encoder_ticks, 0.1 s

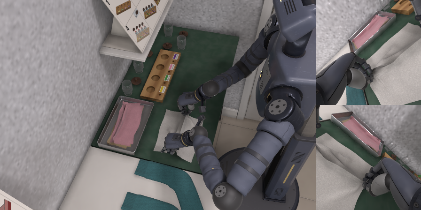R joints 16 12 -53 116 -13 -95 56, 433 -22 50, 4 0 -100, 100 -7 4, 0, tips 15 33 123, 21 46 124, 4 44 124, -13 47 122, -28 49 109. L joints 54 57 -90 123 19 -60 72, 453 180 48, 3 0 -100, -98 21 -3, 0, tips 17 -41 122, 21 -57 123, 4 -47 126, -12 -47 121, -27 -89 109. Torso joints 757. Base. Camera 320 950 1372, 15 -60 -79, -98 -18 -5
2236,2186,1443,3368,1902,969,2682,0,15,33,123,21,46,124,4,44,124,-13,47,122,-28,49,109,2665,2699,1028,3450,2261,1369,2873,0,17,-41,122,21,-57,123,4,-47,126,-12,-47,121,-27,-89,109,757,0,0,2048

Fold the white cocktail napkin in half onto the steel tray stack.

2235,2186,1442,3370,1900,969,2683,0,16,41,122,20,41,122,4,44,124,-13,47,122,-28,50,109,2666,2701,1030,3452,2263,1371,2873,0,16,-44,121,21,-57,123,4,-44,124,-12,-48,121,-27,-90,109,757,0,0,2048
